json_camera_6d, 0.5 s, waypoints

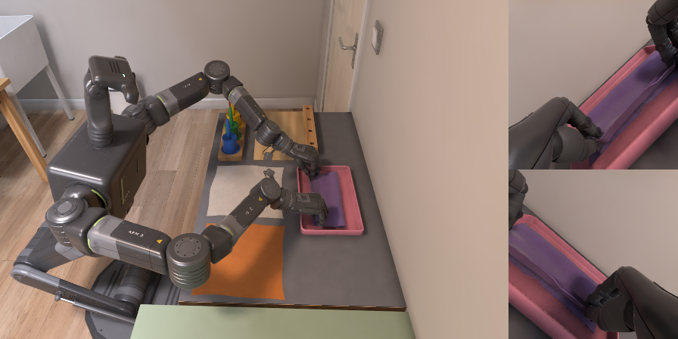R 199 148 1122, 38 66 65, 92 -35 -19, 0, tips 16 46 124, 22 54 127, 5 50 126, -12 46 122, -28 49 109. L 207 21 1266, 37 75 55, -89 11 45, 0, tips 14 -43 125, 25 -49 125, 7 -50 125, -10 -43 56, -22 -42 51. Base. Camera 891, -4 -74 -67
{"right": {"position": [0.199, 0.148, 1.122], "rotation": [-0.100, -0.665, 0.740, 0.917, -0.350, -0.190], "gripper": 0.000, "thumb": [0.016, 0.046, 0.124], "index": [0.022, 0.054, 0.127], "middle": [0.005, 0.050, 0.126], "ring": [-0.012, 0.046, 0.122], "little": [-0.028, 0.049, 0.109]}, "left": {"position": [0.207, 0.021, 1.266], "rotation": [-0.280, 0.652, -0.705, -0.886, 0.107, 0.451], "gripper": 0.000, "thumb": [0.014, -0.043, 0.125], "index": [0.025, -0.049, 0.125], "middle": [0.007, -0.050, 0.125], "ring": [-0.010, -0.043, 0.056], "little": [-0.022, -0.042, 0.051]}, "base": [0.000, 0.000, 0.000]}

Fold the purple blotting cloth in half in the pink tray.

{"right": {"position": [0.196, 0.139, 1.114], "rotation": [-0.100, -0.664, 0.741, 0.920, -0.346, -0.186], "gripper": 0.000, "thumb": [0.019, 0.077, 0.107], "index": [0.019, 0.032, 0.117], "middle": [0.005, 0.038, 0.120], "ring": [-0.012, 0.046, 0.122], "little": [-0.028, 0.049, 0.109]}, "left": {"position": [0.204, 0.010, 1.258], "rotation": [-0.280, 0.650, -0.707, -0.888, 0.104, 0.448], "gripper": 0.000, "thumb": [0.019, -0.077, 0.108], "index": [0.018, -0.033, 0.118], "middle": [0.005, -0.035, 0.116], "ring": [-0.010, -0.043, 0.056], "little": [-0.021, -0.041, 0.052]}, "base": [0.000, 0.000, 0.000]}
